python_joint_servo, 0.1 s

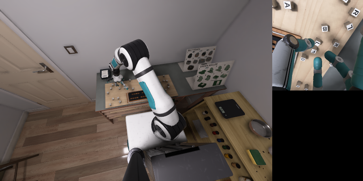R joints -26 47 93 0 39 59, 574 256 979, 0 0 -100, 84 -54 0, 30, tips 0 -23 147, 113 -37 129, 13 18 146, -13 18 146, -113 -37 129. Torso joints 841. Base. Head -10 60. Camera 9 177 1771, 49 -9 -87, -17 -98 0
arm.servo_j([-0.460, 0.823, 1.632, 0.004, 0.686, 1.028])
arm.gripper.move(0.030)
arm.move_thumb(0.000, -0.023, 0.147)
arm.move_index(0.113, -0.037, 0.129)
arm.move_middle(0.013, 0.018, 0.146)
arm.move_ring(-0.013, 0.018, 0.146)
arm.move_little(-0.113, -0.037, 0.129)
torso.move(0.841)
base.move(0.000, 0.000, 0.000)
head.move(-0.175, 1.046)

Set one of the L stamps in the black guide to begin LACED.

arm.servo_j([-0.460, 0.800, 1.638, 0.004, 0.702, 1.028])
arm.move_index(0.114, -0.037, 0.128)
arm.move_middle(0.013, 0.019, 0.146)
arm.move_ring(-0.013, 0.019, 0.146)
arm.move_little(-0.114, -0.037, 0.128)
torso.move(0.815)
head.move(-0.177, 1.046)
